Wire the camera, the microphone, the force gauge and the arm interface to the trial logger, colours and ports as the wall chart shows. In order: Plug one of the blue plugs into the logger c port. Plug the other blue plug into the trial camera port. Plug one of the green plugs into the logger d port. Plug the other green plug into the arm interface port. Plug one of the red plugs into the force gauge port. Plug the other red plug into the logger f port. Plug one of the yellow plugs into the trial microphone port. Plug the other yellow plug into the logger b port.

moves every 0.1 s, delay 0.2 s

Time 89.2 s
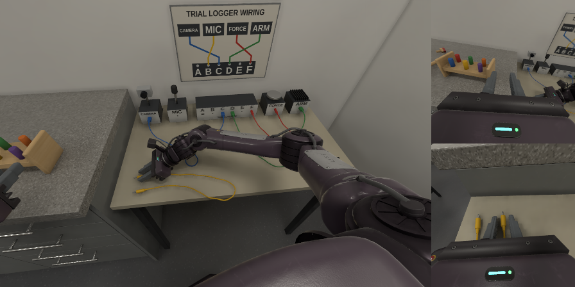C547 R425647344418555483480500598025e550589326 L386580308476523594597499525029e394593171 E474548

hold
hold
hold
hold
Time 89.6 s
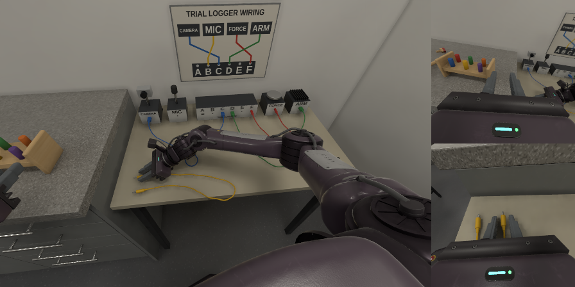C547 R425646344418555483480500598025e550589326 L386580308476523594597499525029e394593171 E474548

hold
hold
hold
R501487499
R501474501500501500500
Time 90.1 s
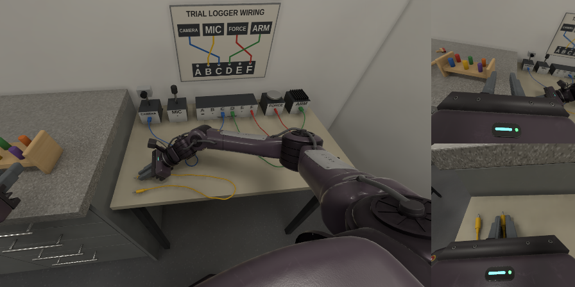C547 R425646344418555483480500598011e550589326 L386580308476523594597499525029e394593171 E474548

R504465507500505500500
R506464513500510500500
R508476519500515500500
R509491523500518500500
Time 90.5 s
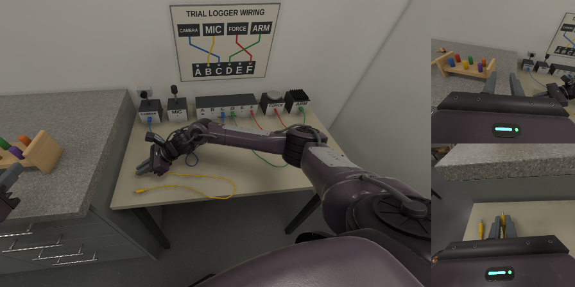C547 R426635346418555488486500599011e554585328 L386580308476523594597499525029e394593171 E474548

R510499524500519501500
R509499524500519501500
R510500524500519500500
R510499524500519500500
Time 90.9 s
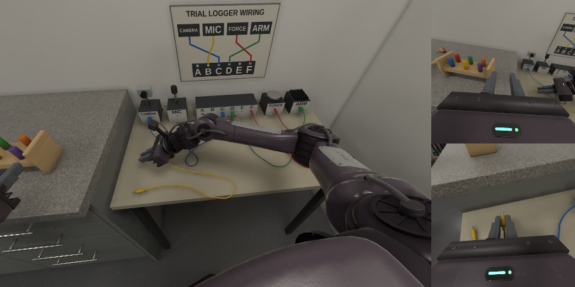C547 R430631356417555510513500599011e560587326 L386580308476523594597499525029e394592171 E474548

R511500523500519500500
R511499524501519500500
R512500524501519500500
R512500523500519500500
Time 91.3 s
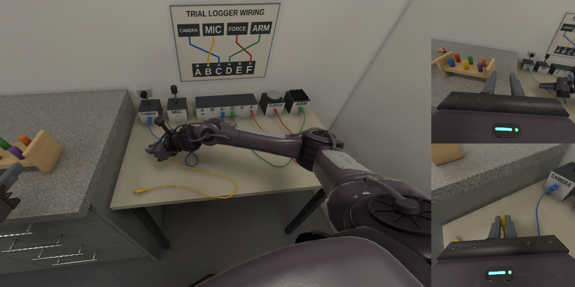C547 R434631367424556533541501591011e561589325 L386580308476523594597499525029e394593171 E474548

R512499523500520500500
R512499523500519500500
R512500522500519500500
R512500522500519500500
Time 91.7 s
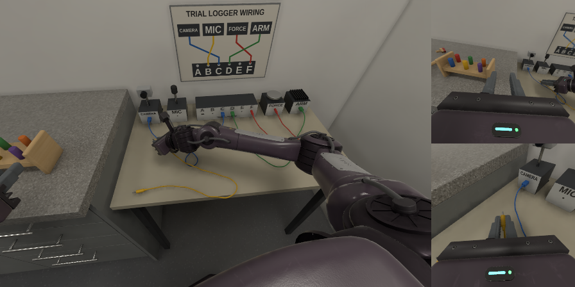C547 R439631377437556554565501576011e559591324 L386580308476523594597499525029e394592171 E474548

R512499522501519500500
R513499523501519500500
R513499521500519500500
R513499521500519500500
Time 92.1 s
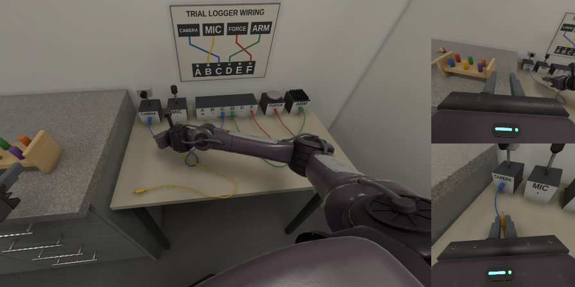C547 R444632388455555570584500554011e554592324 L386580308476523594597499525029e394592171 E474548

R513499521500519500500
R513501522500519500500
R512504525501517500500
R510509527501515500500
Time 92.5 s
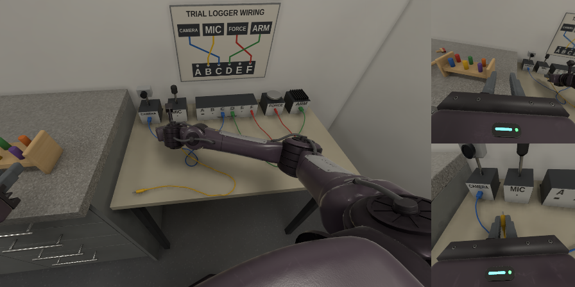C547 R449632397477556580596500528011e546593324 L386580308476523594597499525029e394593171 E474548

R505512529500509500500
R500512528
R499507521
R500502512
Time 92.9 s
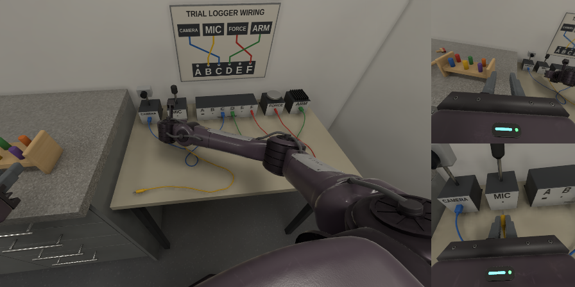C547 R452636410492556583600500510011e536591325 L386580308476523594597499525029e394592171 E474548

R500499506
hold
hold
hold
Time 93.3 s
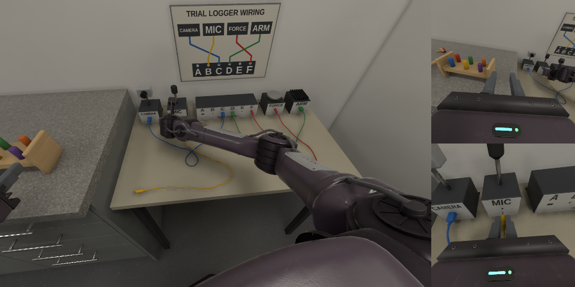C547 R451638415492556583599500510011e534590325 L386580308476523594597499525029e394593171 E474548

R501499502
R501499504
R500499505
R500499505
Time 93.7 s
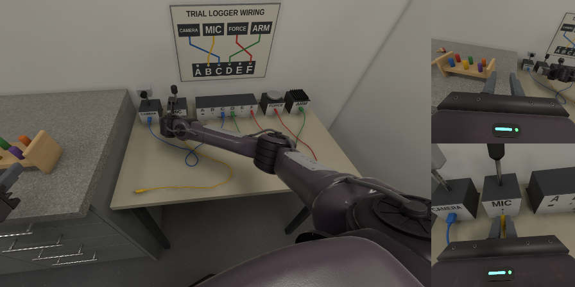C547 R451638416491556583599500510011e533590325 L386580308476523594597499525029e394593171 E474548

R501499506
R501499507
hold
hold
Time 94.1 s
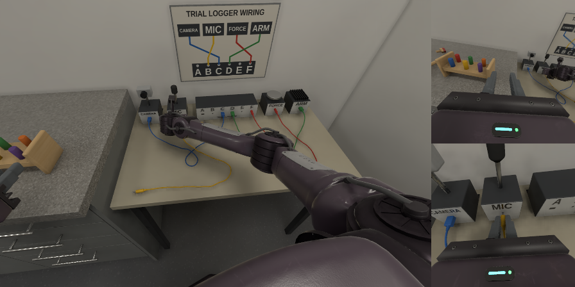C547 R451638419492556583599500510011e531589326 L386580308476523594597499525029e394593171 E474548

hold
hold
R500498504
R500498508
R500498510
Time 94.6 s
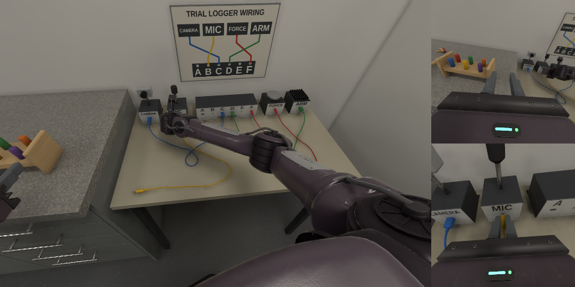C547 R451638420492556583599500510011e530589326 L386580308476523594597499525029e394593171 E474548

R500497512
R500496510
R500495506
R501496503
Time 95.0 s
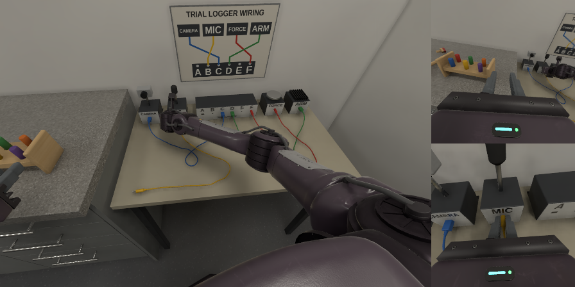C547 R451638422492557582599499510011e528588326 L386580309476523594597499525029e394592172 E474548

R501498499
R501498498
hold
hold
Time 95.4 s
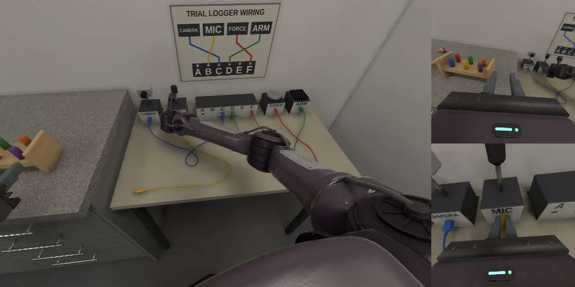C547 R451638420492556582599500510011e529588325 L386580308476523594597499525029e394592171 E474548

R501498499501500501514
hold
hold
hold
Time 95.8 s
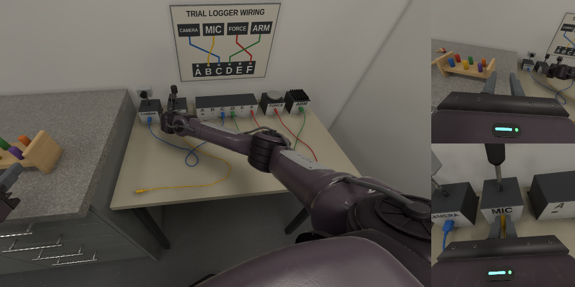C547 R451638421491555583599501510011e530588325 L386580308476523594597499525029e394593171 E474548

hold
R502500499
R502499498
R503495489
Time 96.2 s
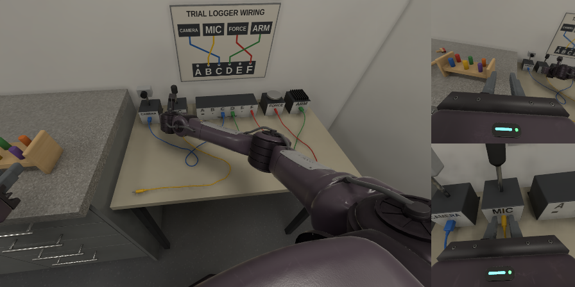C547 R451638421491555583599501510025e530588325 L386580308476523594597499525029e394593171 E474548

R504489478
R504479469500499500500
R504472464500497500500
R501479464500491500500
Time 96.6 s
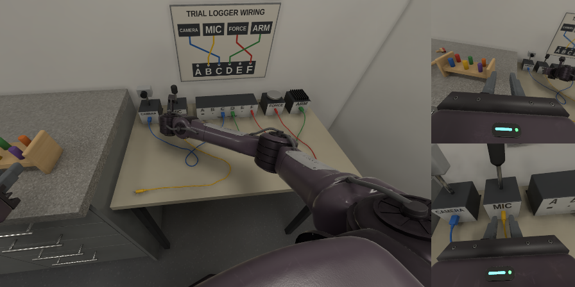C547 R452633412491555583599501511025e537590326 L386580308476523594597499525029e394593171 E474548

R498490467499485500500
R496498471499482500500e526507495
R495501473500481500500e524505495
R495502473500481500500
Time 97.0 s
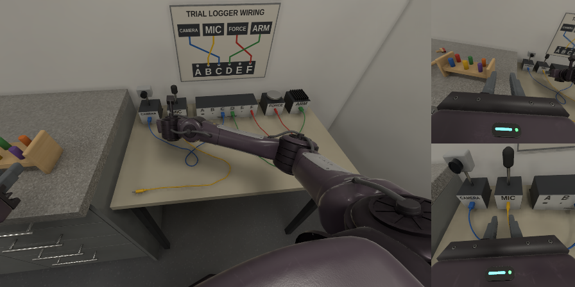C547 R451627398475556579595501530025e550592325 L386580308476523594597499524029e394593171 E474548

R496501472500481500500
R496502472500481500500
R496502472500482500500
R496502472499482499500
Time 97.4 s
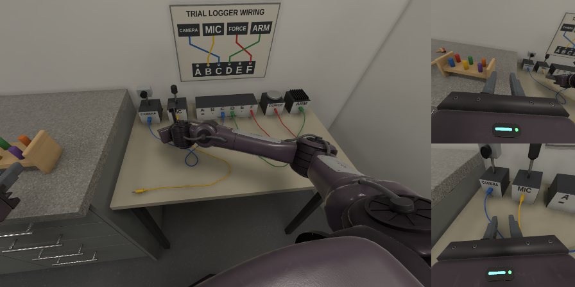C547 R448628386453555569583500556025e560592323 L386580308476523594597499525029e394592171 E474548

R496502472499481499500
R496501472500481500500
R497502472500482500500
R498502471500482500500
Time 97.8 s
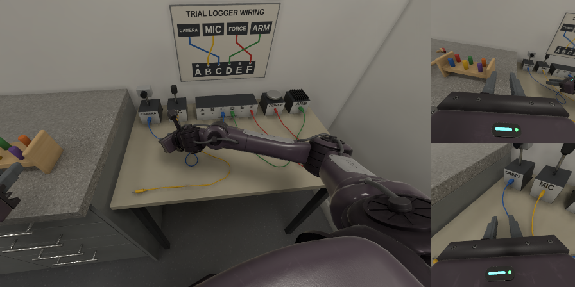C547 R446629374437556553564500577025e567590322 L386580308476523594597499525029e394592171 E474548

R497501471500482500500
R497502471499482500500
R497501471499481500500
R498501471500481500500
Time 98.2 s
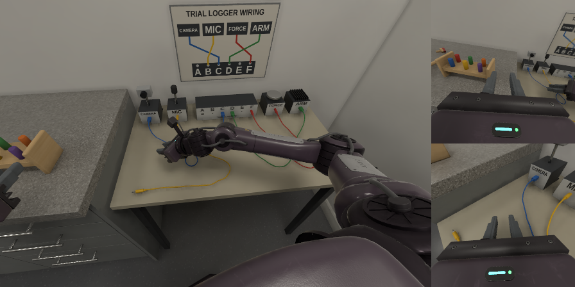C547 R444630361425557534541500591025e571588321 L386580308476523594597499525029e394592171 E474548

R498501471500482500500
R499502471500482500500
R499502471500481500500
R499502471500481500500
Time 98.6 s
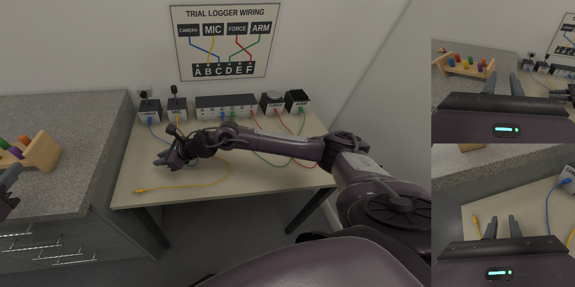C547 R443631348418557511514500599025e573586322 L386580308476523594597499525029e394592171 E474548

R498503471500482500500
R496506474500484500500
R493508478500487500500
R493508485500492500500
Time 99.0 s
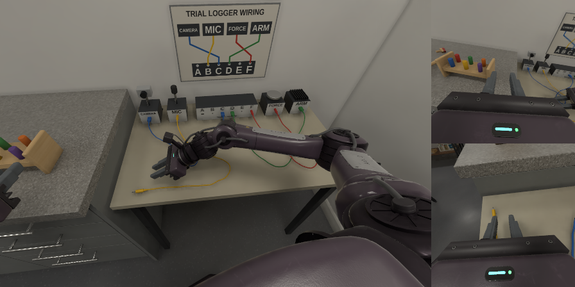C547 R442633336418557489487500599025e570586323 L386580308476523594597499525029e394592171 E474548

R495507493
R497504497
hold
hold
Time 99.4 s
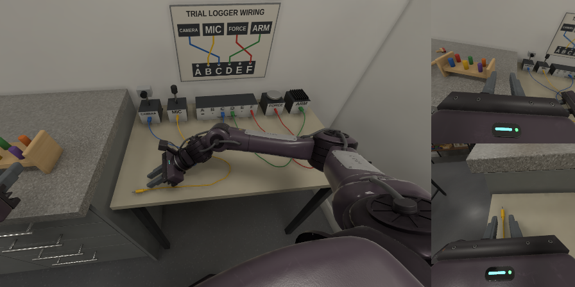C547 R439636332419557483480500598025e567587324 L386580308476523594597499525029e394592171 E474548

hold
R493505498
R485511496500500499500
R480516494
R479517494
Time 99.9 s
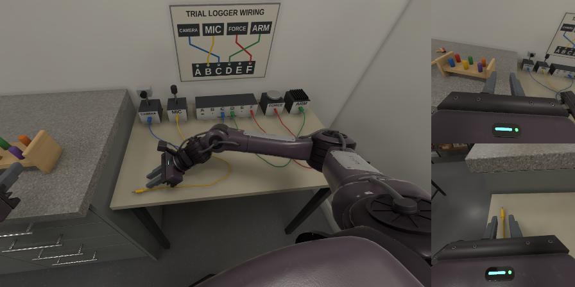C547 R436638332419557483480500598025e563589324 L386580308476523594597499525029e393592171 E474548

R484515494
R491512496
R497507498
hold
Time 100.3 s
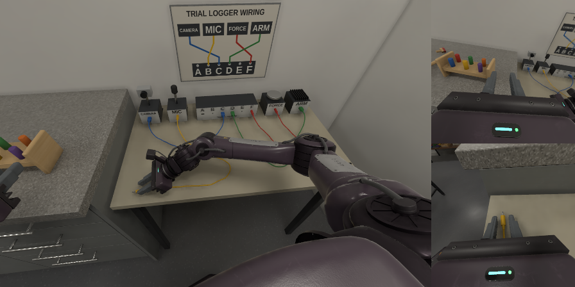C547 R429645329420558483480500598025e556592324 L386580308476523594597499525029e394592171 E474548

hold
R501499500500500500476
hold
R501499499
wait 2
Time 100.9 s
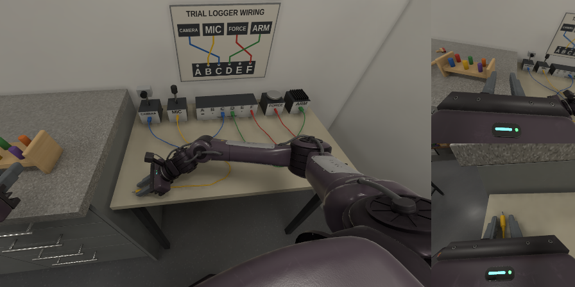C547 R428646329420558483480500598025e556592324 L386580308476523594597499525029e394592171 E474548

hold
hold
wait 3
R501488500
R502475501
